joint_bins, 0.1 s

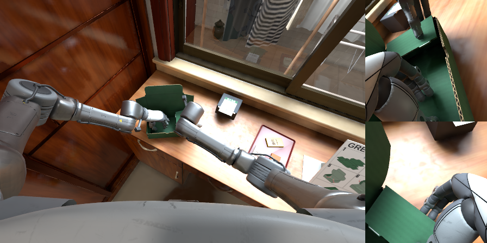R joints 25 9 -53 85 9 -84 138, 574 5 60, 14 56 -82, 31 -81 -50, 44, tips 14 20 134, 25 81 135, 7 80 135, -11 78 132. L joints 56 42 -111 82 34 -1 32, 571 147 19, 1 -1 -100, -39 92 -1, 32, tips 15 -27 134, 25 -75 135, 7 -75 135, -11 -76 131. Torso joints 932. Base. Head 2 58. Camera 120 3 816, 53 2 -85, 4 -100 0

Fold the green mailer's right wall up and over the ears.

127 125 123 124 115 127 136 91 128 128 128 128 128 128 128 128 128 128 128 128 128 128 128 128 128 128 128 73 128 128 128 128 128 128 128 128 128 128 128 128 128 128 128 128 128 128
